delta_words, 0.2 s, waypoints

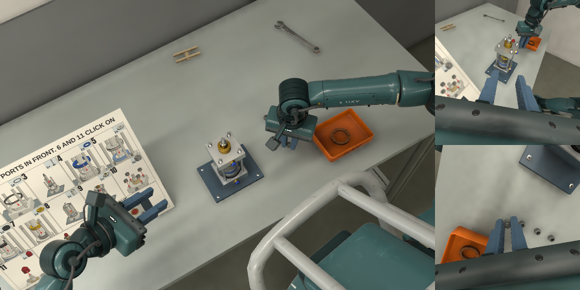R 73 967 516, -1 100 0, -94 -1 35, 12. L -214 790 310, 58 47 66, 75 1 -66, 30. Base. Camera 1019, -10 88 47, 99 11 0

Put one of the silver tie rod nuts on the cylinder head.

R left 24 up 46 near 11 ccw 25 close 12 L right 0 B500500500
